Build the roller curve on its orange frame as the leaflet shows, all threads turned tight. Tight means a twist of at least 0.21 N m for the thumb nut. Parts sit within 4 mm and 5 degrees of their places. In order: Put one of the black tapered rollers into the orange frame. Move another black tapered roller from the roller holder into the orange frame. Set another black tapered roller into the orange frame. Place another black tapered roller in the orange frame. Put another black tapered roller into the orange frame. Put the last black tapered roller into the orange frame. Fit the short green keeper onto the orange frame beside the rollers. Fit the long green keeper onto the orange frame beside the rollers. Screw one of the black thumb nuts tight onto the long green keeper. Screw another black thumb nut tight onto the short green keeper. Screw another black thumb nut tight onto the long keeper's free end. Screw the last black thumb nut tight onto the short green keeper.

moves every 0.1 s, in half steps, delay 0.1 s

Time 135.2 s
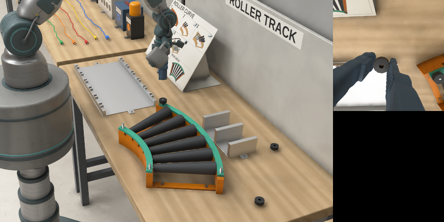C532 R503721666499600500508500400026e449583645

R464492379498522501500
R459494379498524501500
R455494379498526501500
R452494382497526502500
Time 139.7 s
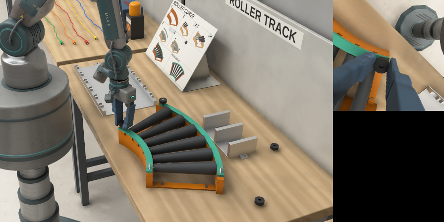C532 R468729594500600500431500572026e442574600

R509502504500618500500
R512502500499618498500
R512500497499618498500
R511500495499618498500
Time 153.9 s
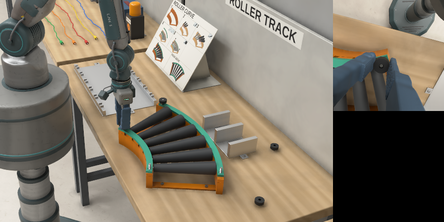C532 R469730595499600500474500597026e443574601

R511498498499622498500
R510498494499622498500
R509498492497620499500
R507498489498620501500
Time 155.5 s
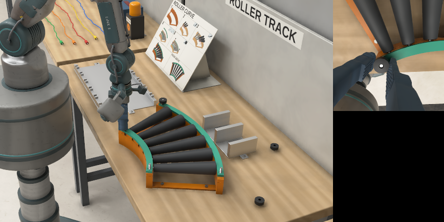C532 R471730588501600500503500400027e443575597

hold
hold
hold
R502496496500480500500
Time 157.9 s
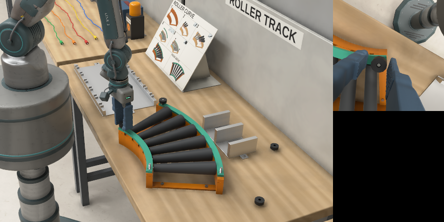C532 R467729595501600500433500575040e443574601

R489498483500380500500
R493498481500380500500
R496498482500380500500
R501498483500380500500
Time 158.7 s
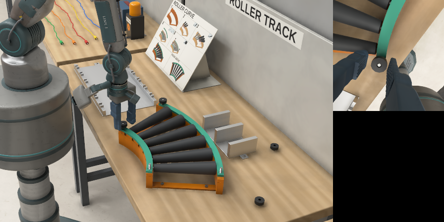C532 R467729589500600500426500433040e442574597

R499498503499494498500
hold
hold
hold
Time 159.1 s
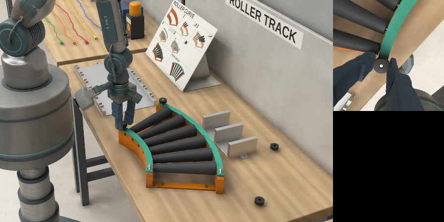C532 R468730589500600500430500429026e442574597

R492498503500538500500
R490498506500576500500
R490498511500604500500
R491498513500616500500
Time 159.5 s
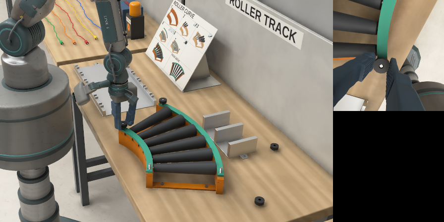C532 R467730590500600500410500457026e442574598

R495498515500620500500
R499498513500620500500
R501498513502622499500
R505498511501622497500
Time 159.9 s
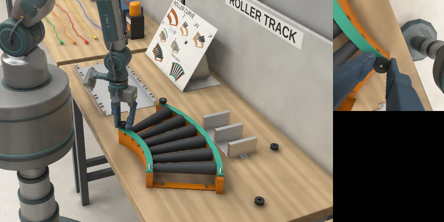C532 R467730593499600500409500541026e443574599

R506498510499622498500
R510498508499622498500
R510498505499622498500
R513498501499622498500
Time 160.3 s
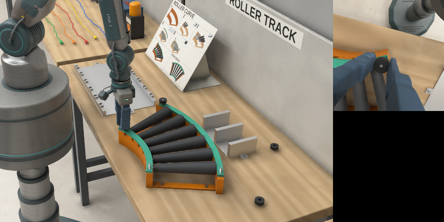C532 R469730595499600500474499597026e444575601

R512498497499620498500
R510498494497620499500
R509498492497620499500
R507498489498622501500
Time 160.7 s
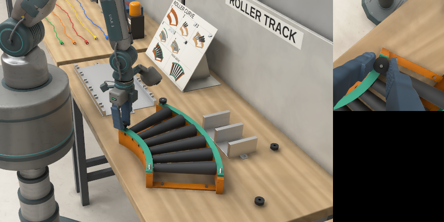C532 R472730595500600501558499581026e444575601

R506498487498622501500
R502498485498620501500
R499498484498620501500
R497498483498620501500
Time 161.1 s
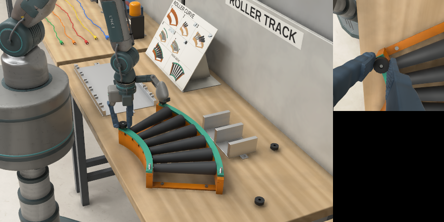C532 R474730592501600501600499507026e445576599

R492498484499620503500
R489498486499620503500
R487498487499620503500
R485498491499618503500
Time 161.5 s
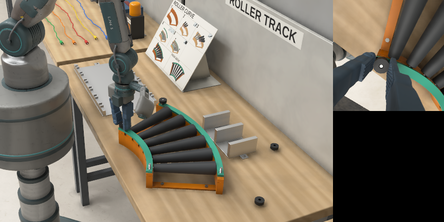C532 R473730590501600500569499428026e444575598

R484498493499608503500
R485498495499592503514
R489498497501556502500
hold
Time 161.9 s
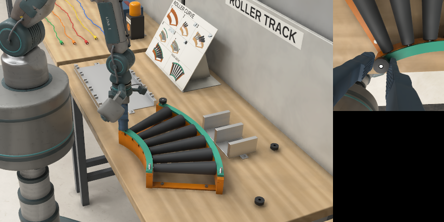C532 R471730588501600500503500400036e443575597

hold
hold
hold
R500496496500480500500
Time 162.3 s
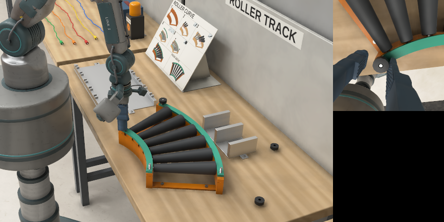C532 R470730588501600500500500400040e443575597

R505496492500456500500
R510496496500424500500
R514496503500398500500
R514496510500382500500
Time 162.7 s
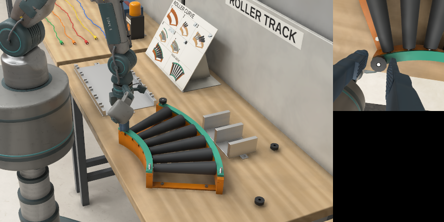C532 R472730587500600500539500408040e443575596

R511498514500380500500
R508498516501380497500
R503498517501380497500
R497498518502380499500
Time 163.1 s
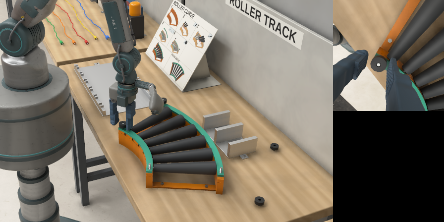C532 R475730590500600500595500470040e445576598

R496498519500380500500
R493498519502382499500
R489496516502382499500
R482496513502380499500
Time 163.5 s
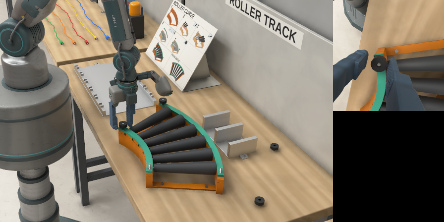C532 R474730594500600500584500554040e445576601

R481498512500380500500
R481498507500380500500
R479498504500380500500
R478498499503380501500
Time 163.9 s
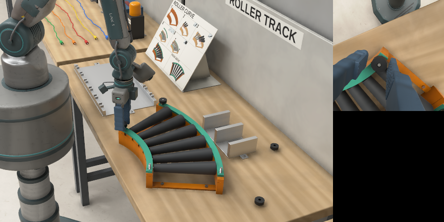C532 R471730596500600500513500599040e444575602

R479498497501382502500
R480498491500382500500
R483498487500380500500
R486498485500380500500
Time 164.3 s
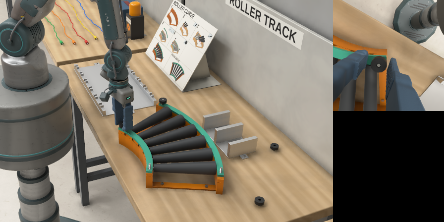C532 R467730595500600500433500575040e443574601

R489498483500380500500
R493496481500380500500
R496496482500380500500
R501498483500380500500
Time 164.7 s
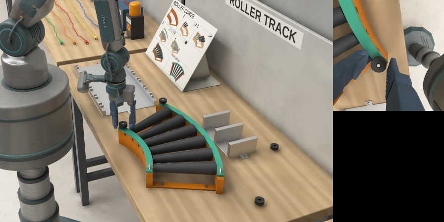C532 R466730591501600500400501497040e442574598

R505500485498386501500
R509500492498416501500
R507500500500450500460
R504498502499478498500
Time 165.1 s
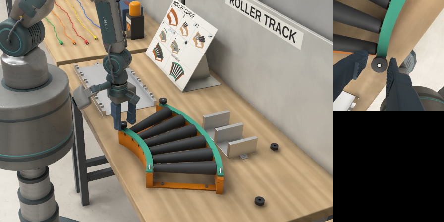C532 R467730589500600500426500433040e442574597

R500498500499494498500
hold
hold
hold
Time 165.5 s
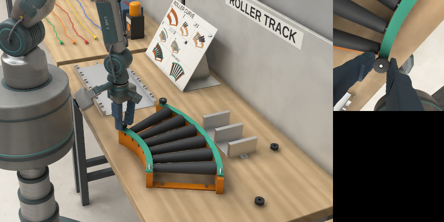C532 R468730589500600500430500429027e443575597

hold
hold
R495498503500538500500
R493498507500576500500
R492498510500602500500
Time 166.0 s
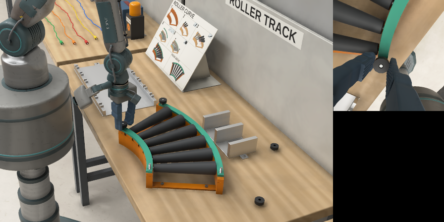C532 R468730590500600500418500442027e443575597

R493498511500612500500
R497498514500620500500
R500498514501620497500
R501498513501620497500
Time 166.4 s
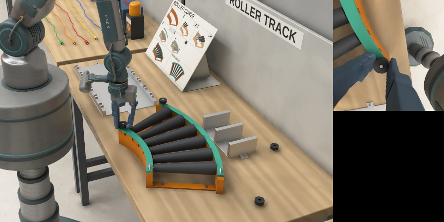C532 R467730592499600500402499520026e443574599

R505498511501620497500
R507498507500620500500
R509498504499620498500
R512498500499620498500
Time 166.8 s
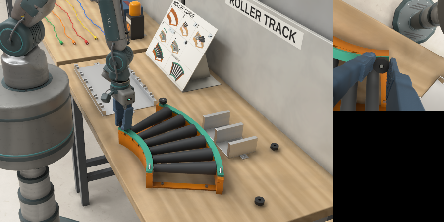C532 R468730595499600500451499587026e444575600

R511498498499622498500
R510498494499622498500
R509498492499620498500
R507498489497620499500
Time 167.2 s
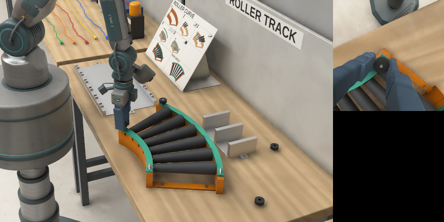C532 R471730595500600501536499593026e444575601

R506498487497620499500
R502498485497622499500
R499498484498624501500
R497498483498626501500
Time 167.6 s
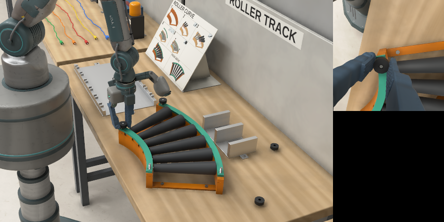C532 R473730593501600501594499535027e445576600

R490498485498624501500
R490498488498614501500
R489498490498594501500
R494498494499558503500
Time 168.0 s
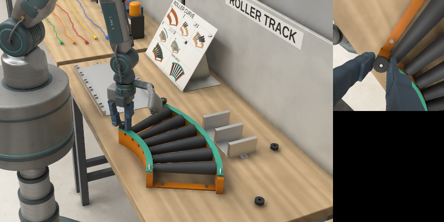C532 R473730590501600500589499455028e444576598

hold
hold
hold
R496498500500502500512
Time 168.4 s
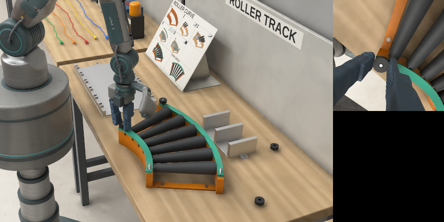C532 R473730590500600500581500441028e444576598

hold
hold
hold
hold
hold
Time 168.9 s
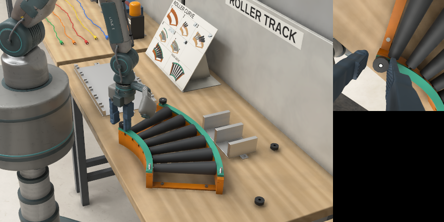C532 R473730590500600500580500440040e444576598

R496486500
R497466499
R497448499
R496438500
R497450502
